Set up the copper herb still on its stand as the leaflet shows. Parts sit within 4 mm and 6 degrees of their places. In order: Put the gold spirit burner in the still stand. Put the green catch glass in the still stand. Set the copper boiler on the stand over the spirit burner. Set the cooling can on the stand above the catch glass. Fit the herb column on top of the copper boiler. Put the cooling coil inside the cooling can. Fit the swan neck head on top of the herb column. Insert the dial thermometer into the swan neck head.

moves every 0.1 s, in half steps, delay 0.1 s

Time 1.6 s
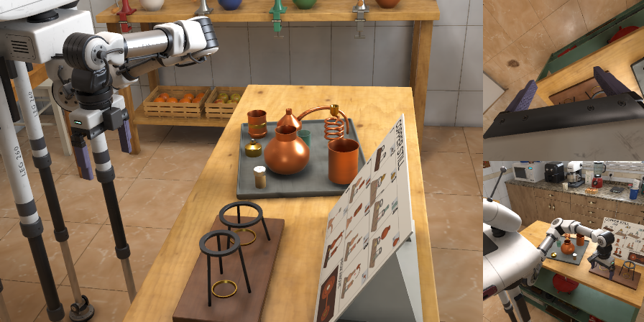C529 R425640507500600500547500589110e468600583

hold
R500496500
R500484500e500484500
R500466500e500466500
R500452500e500454500
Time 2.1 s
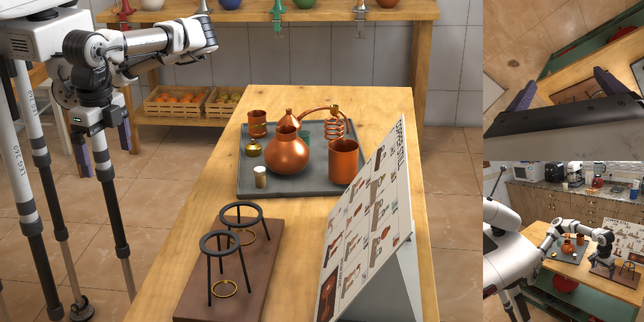C529 R425636507499600500546500589110e468597583

R500444500e497450499
R500450500e497454499
R500460500e500460500
R500464500e502462499
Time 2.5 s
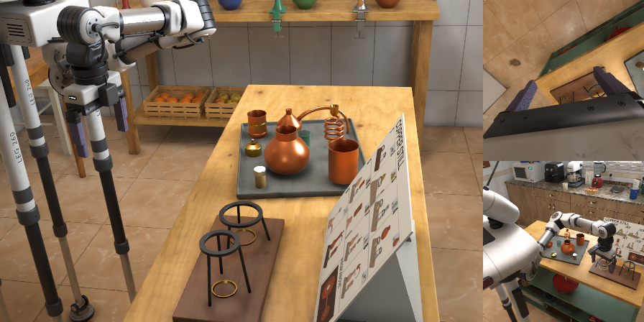C529 R425626507499600500546500589110e468589583

R500458500e500458500
R500460500e500458500
R500468500e503462501
R500484500e503476501
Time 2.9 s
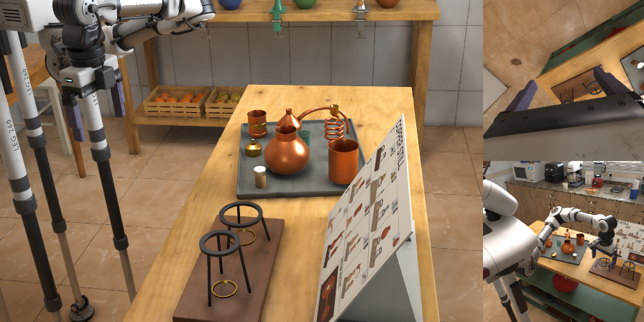C529 R425618507500600500547500589110e468581583

hold
hold
hold
hold
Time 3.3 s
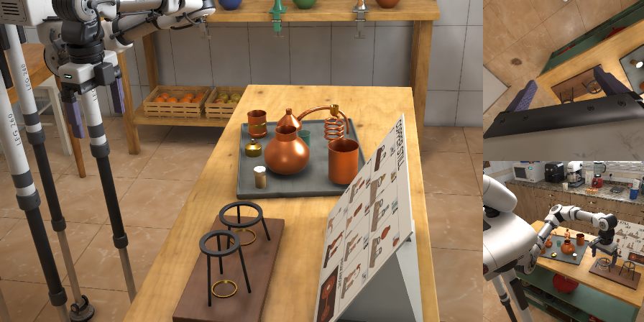C529 R425617507499600500547500589110e468578583

hold
B504499507
B512498522
B522496538
B526496545
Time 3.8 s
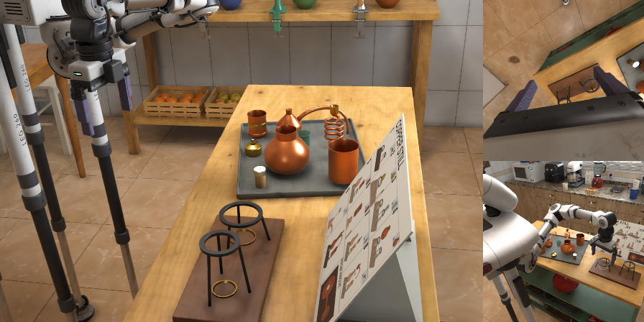C529 R432617508500600500543500590110e471578585

B523496540
B513497524
hold
hold
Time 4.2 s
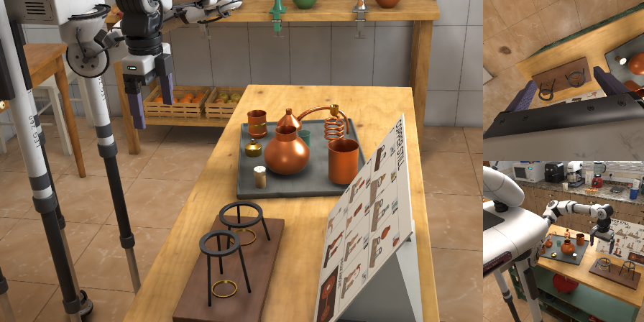C529 R451617514499600500534500594110e483578595

hold
hold
hold
hold
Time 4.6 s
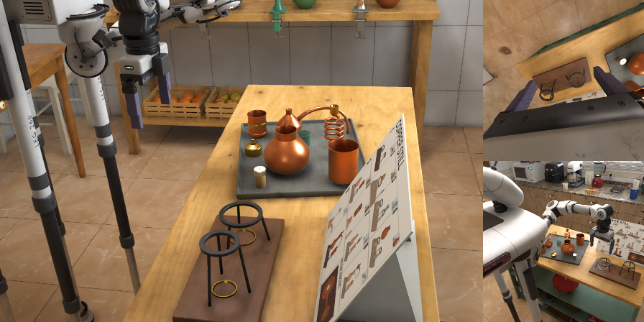C529 R450617514499600500534500594110e482578595

R501502502
R507510517
R517522536
R528534560500498500500
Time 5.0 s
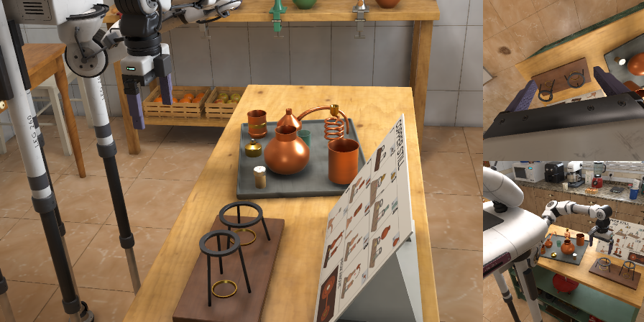C529 R451619517499600500534500594110e483579599

R537544576500496500486
R541550587500496500500
R544552592500494500469
R545552594500492500500
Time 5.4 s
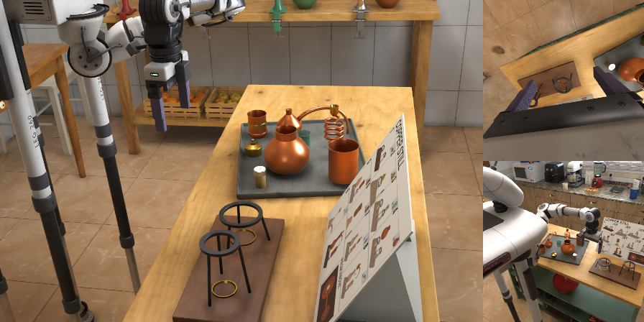C529 R460629534500600499531501595095e484588619

R544552592502492499468
R544552592503492501500
R544552592503490501480
R545550594500490500500e454536603
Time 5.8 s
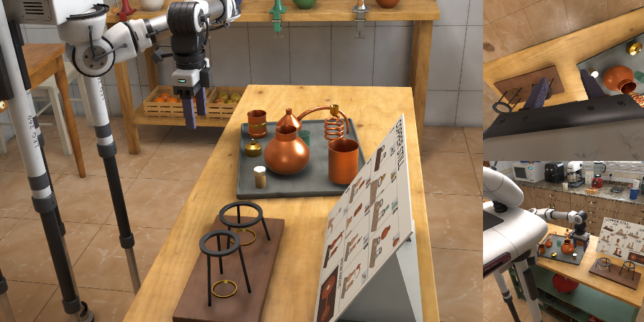C529 R469640554499600500525500597049e479598642

R542550593500492500491e440506603
R542550593502492499500e436504596
R544552592502492499500e439524584
R544554592502492499500e438534575
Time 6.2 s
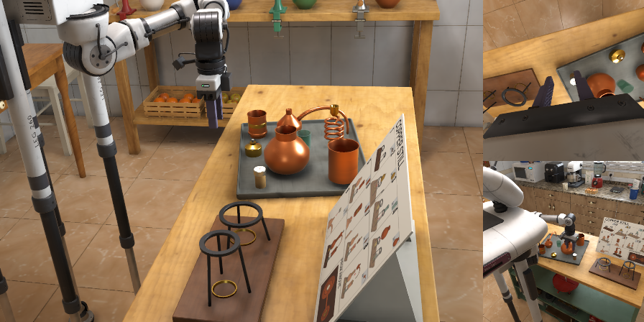C529 R478651573500600500519500598040e467602662

R544554592502492499500e435536572
R544552592500492500500
R544554592500490500500
R543556591502492499500
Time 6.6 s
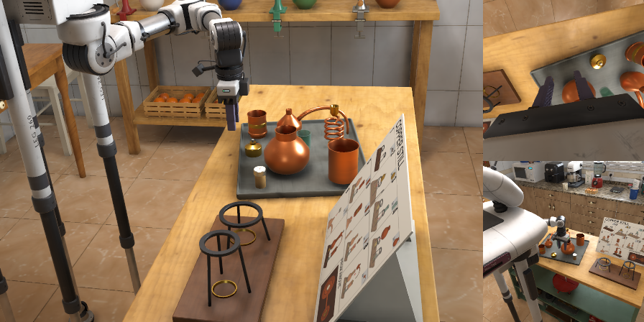C529 R487663593499600499513501599040e453609675

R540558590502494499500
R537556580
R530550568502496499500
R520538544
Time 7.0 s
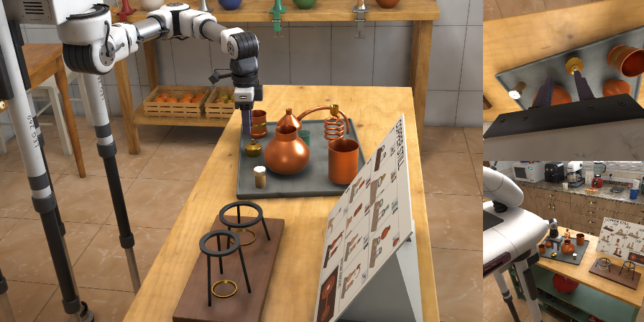C529 R495674610500600500509500600040e443615682

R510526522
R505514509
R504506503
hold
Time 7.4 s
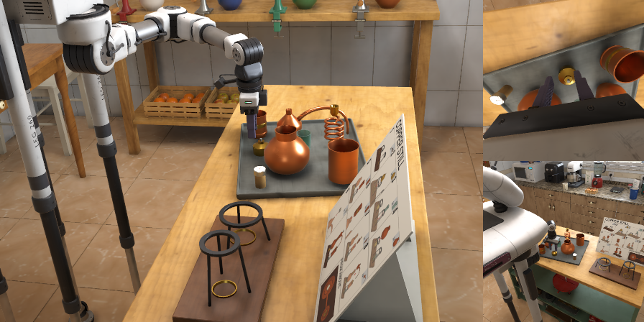C529 R497678613500600500509500600040e441616683

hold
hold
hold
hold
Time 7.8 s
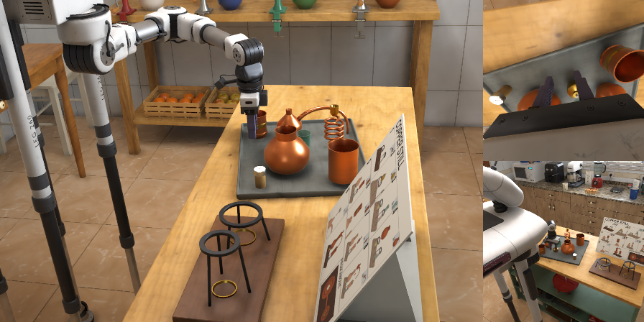C529 R497678613500600500509500600040e441616683

R507490501500492500500
R517480502500482500500
R523480504500474500500
R525486504500468500500e511506494
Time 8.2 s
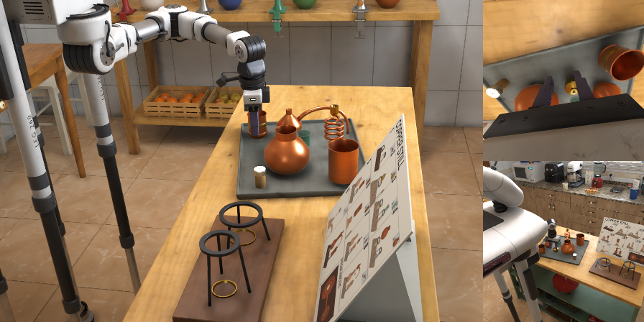C529 R500675613500600500498500600040e443615682

R526492506500464500500e511506494
R528494505499462498500
R527496503499462498500
R527498503500464500500
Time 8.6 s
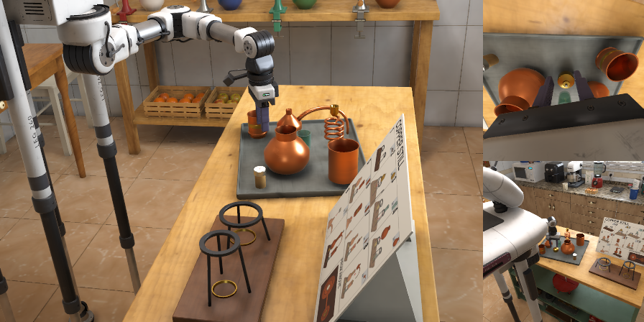C529 R505674614500600500471500596040e445615681

R528502505500464500500
R527504503500464500500
R525508504500464500500
R525514504500466500500
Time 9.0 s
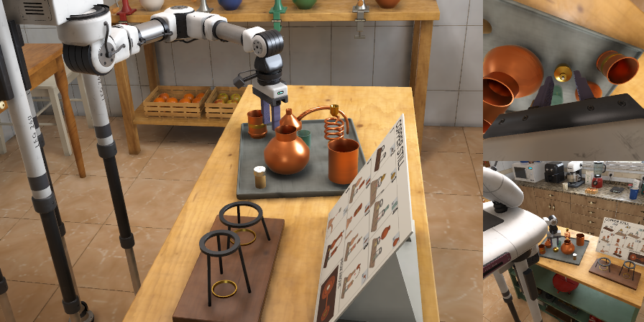C529 R510674615500600500449500586040e448615679

R518518504499474498500
R510520501499486498500
R504514500502494499500
R502506499
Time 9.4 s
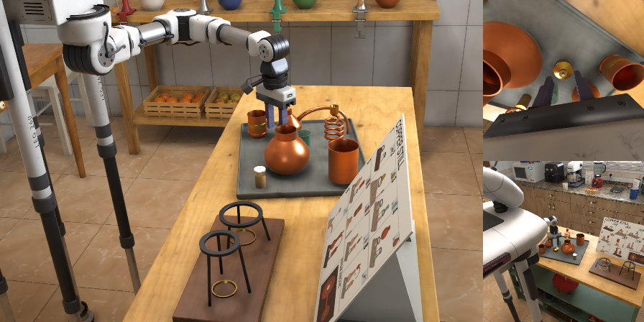C529 R514678615500600500436500577040e450617678

R500502500500498500500
hold
hold
hold
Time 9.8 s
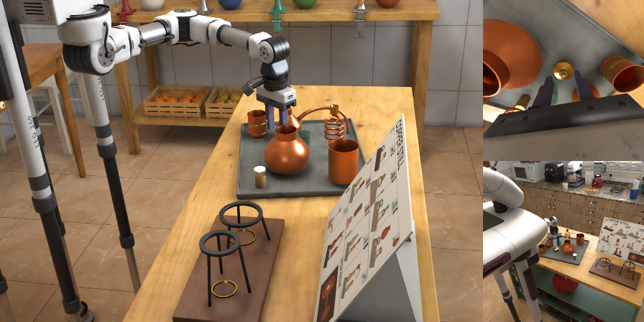C529 R514678615500600500435500576040e450618678

hold
R504510503
R506520503
R506528503498500501500
R503528501
R501524502
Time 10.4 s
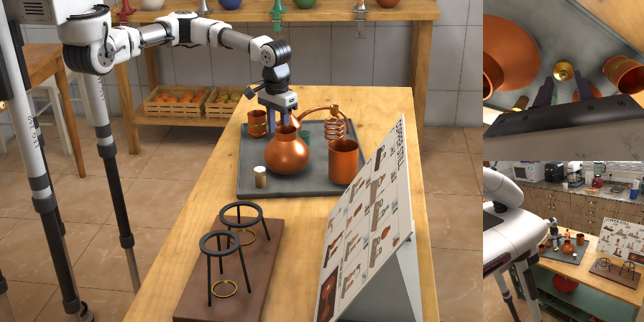C529 R515682616500600499435500576040e450619677

R500518500
R500510500
hold
hold
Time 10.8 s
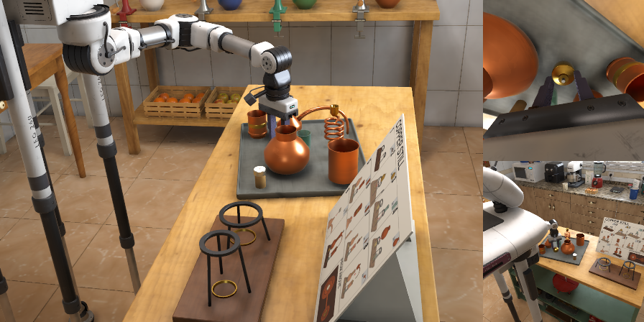C529 R515686616500600499435500576040e450621677

R500500500500500500468
hold
hold
hold
hold
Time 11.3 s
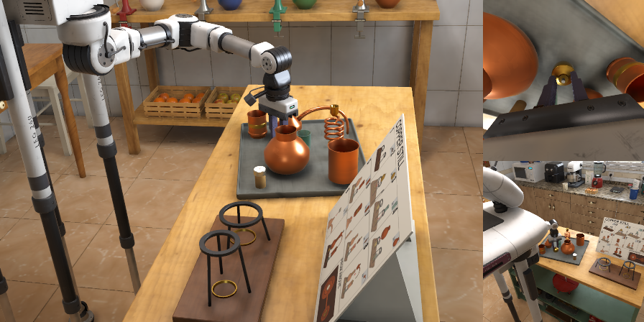C529 R515686616500600499435500576018e450621677

hold
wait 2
R500480500
R500458500e497486504
R500428500e503470501
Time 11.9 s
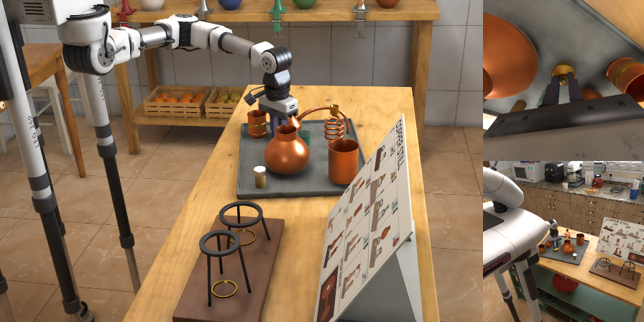C529 R515683616500600499435500576017e450620677

R499410498e504460500
R499398489
R494398476
R489406456
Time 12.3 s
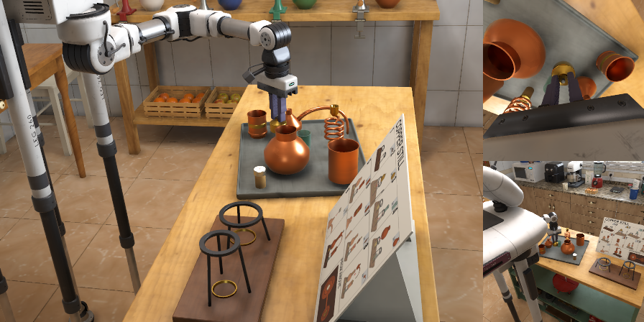C529 R515667615500600499435500576017e450613677

R484418433
R481436415
R479454404
R477470399
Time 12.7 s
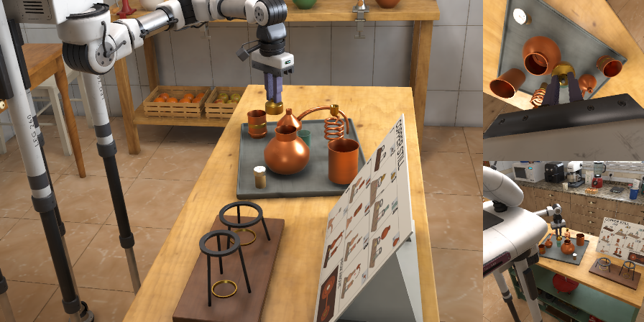C529 R511649600500600500435500576017e459602670

R476478397
R476488394
R475496393
R474502394
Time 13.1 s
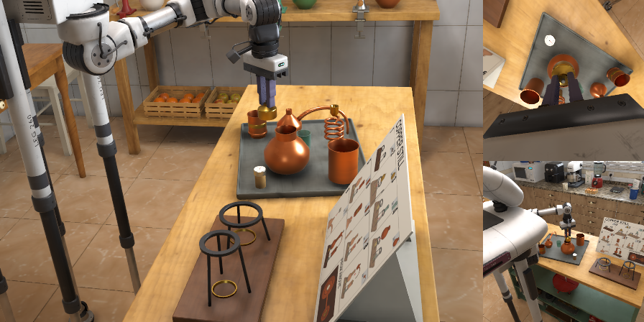C529 R506645578499600500435500576017e470598657

R474506394
R475510393
R476512394
R475516395
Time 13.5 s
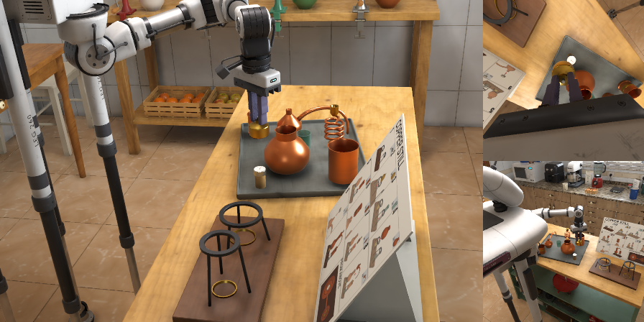C529 R500646556499600500435500576017e480597640

R475520395499500498500
R476524397
R476526397
R476528397
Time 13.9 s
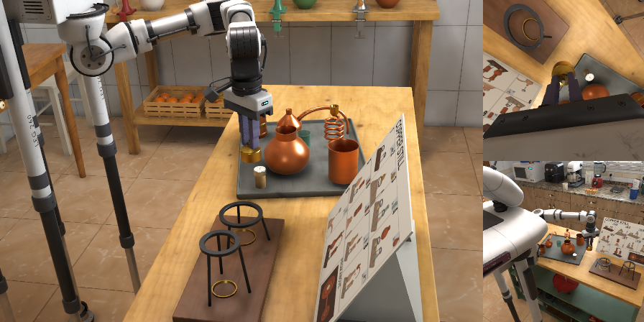C529 R495651534500600500435500576017e486597620

R476532402
R480534413
R483532427e505524429
R487526452
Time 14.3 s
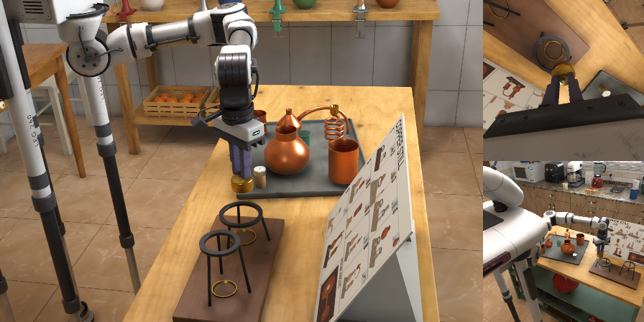C529 R491658514499600500435500576017e488601602

R493520474
R499510489
R500504496
hold
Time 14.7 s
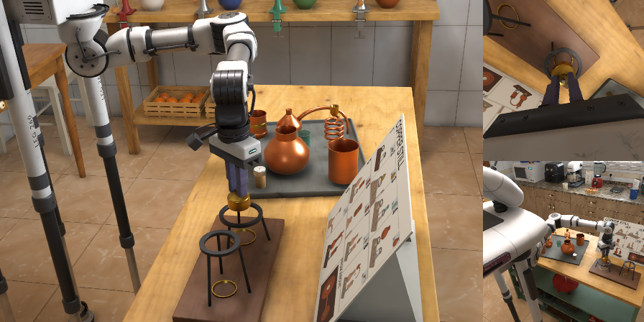C529 R489662509500600500435500576017e488603598

hold
hold
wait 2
R501516502
R502534504
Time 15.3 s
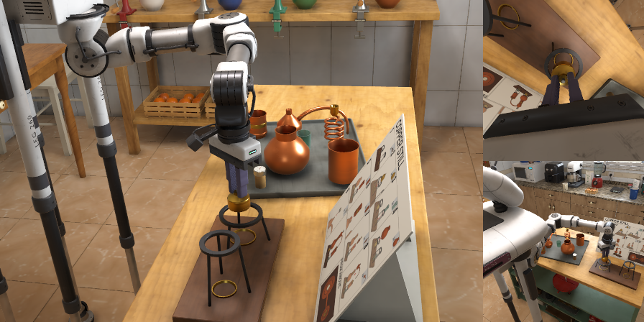C529 R489663509500600500435500576017e488604598

R502556504
R501568502498500501500
R500570500
R500560500500500500500
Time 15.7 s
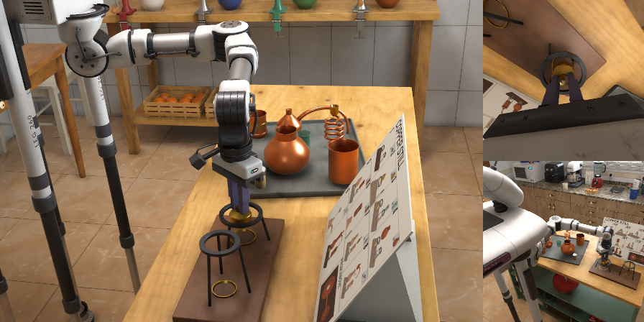C529 R490676509499600499435500576017e489610599

R500542500
R500526500
R500512500
R500504500
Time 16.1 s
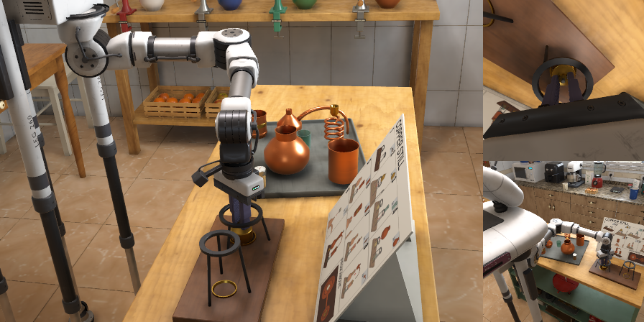C529 R489683509499600499435500576017e489613598

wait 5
R500502500500500500515
hold
hold
hold
hold
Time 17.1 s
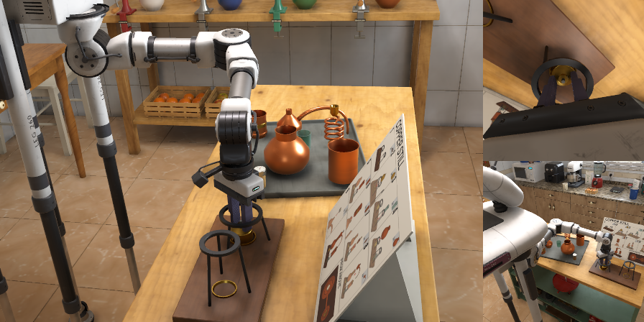C529 R489683509499600499435500576032e489613598

hold
R500488500
R500470500
R501448502
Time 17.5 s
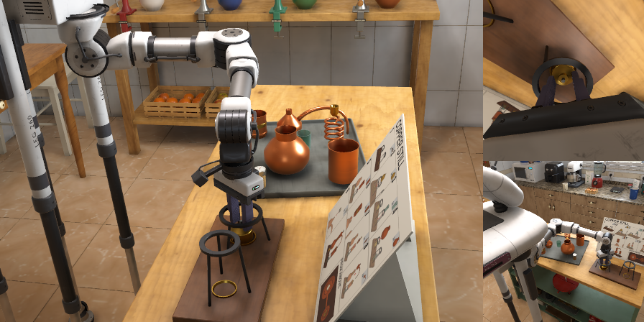C529 R490681509499600499435500576032e489613598

R503432505
R510428522500498500500
R520432548500492500500
R529442573500486500497
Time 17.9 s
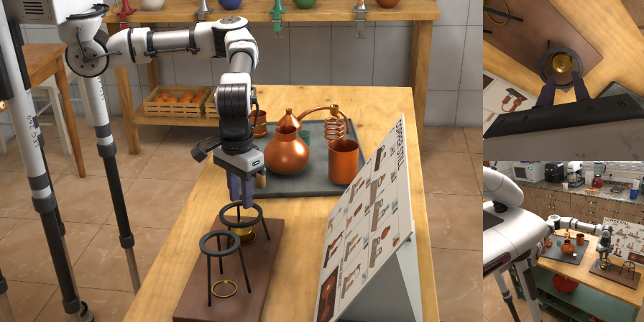C529 R492666514499600499434500575032e489604604

R535452588500478500500
R538462595501472502500e487484589
R540470599501468502500e483490589
R539478600501464502485e478488585
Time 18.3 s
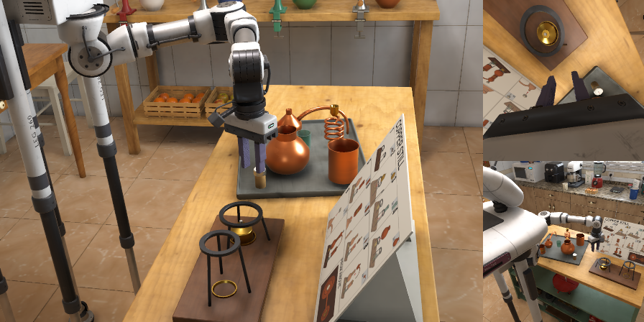C529 R499657533499600499421500561029e486600623

R540480601502462499500e474490585
R540484601502464499494
R541488603500464500500
R541494603500464500497
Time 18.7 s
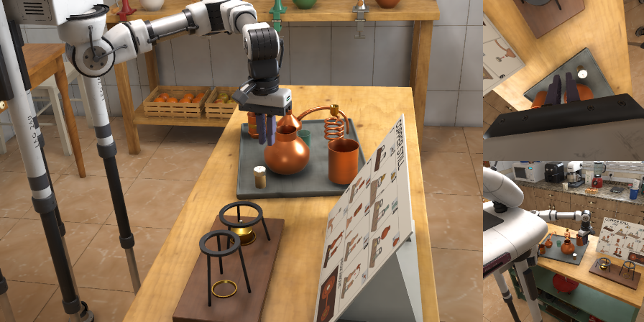C529 R507654552500600499409500541010e482599636

R541496603500464500500
R541500603503464501500
R542504602503462501500
R541510601502464499500
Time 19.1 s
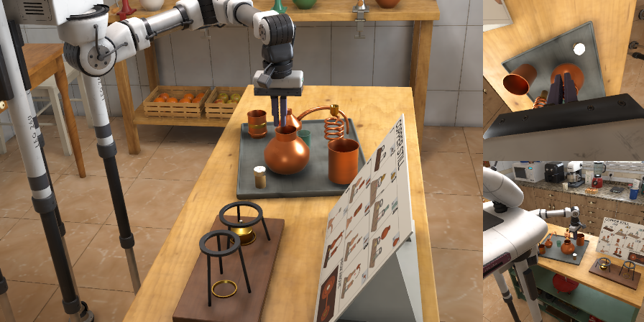C529 R517654576499600499401500511005e472598654

R540514601500464500500
R540520601500464500500
R539528600500464500500
R537540593502466499500
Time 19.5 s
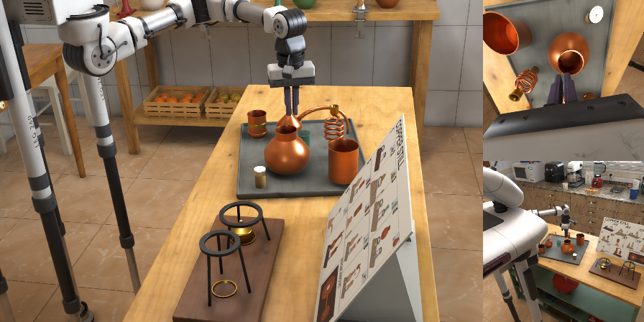C529 R525658598500600499401499485005e465600664

R536552590502470499500
R530562575500478500500
R522570556500486500500
R513562532502492499500
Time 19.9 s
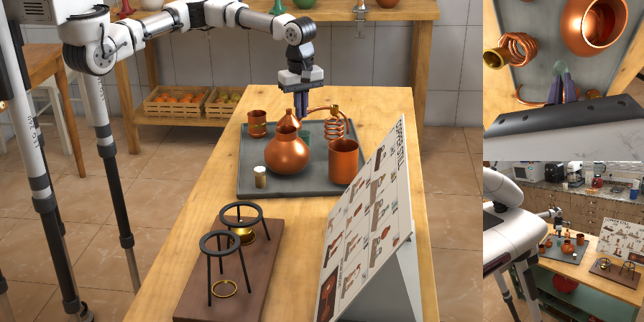C529 R531670614499600499405499468005e461607669

R506546515502496499500
R501528506
R501514502
hold
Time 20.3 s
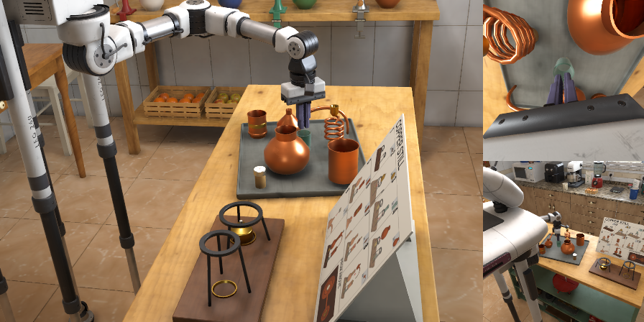C529 R532677616500600500406500466005e461610669

hold
hold
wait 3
R499516498
R498530496498500501500
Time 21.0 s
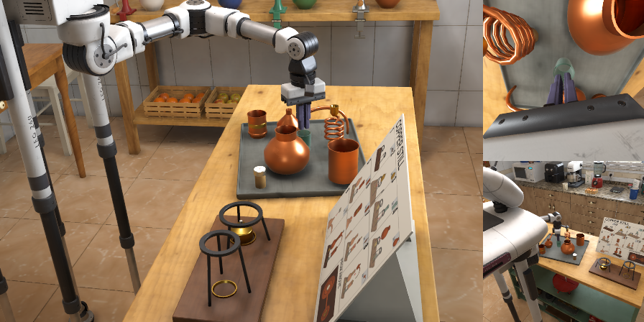C529 R532678615500600500406500466005e461610669

R498534496
R502526499500500500510
R500514500
hold
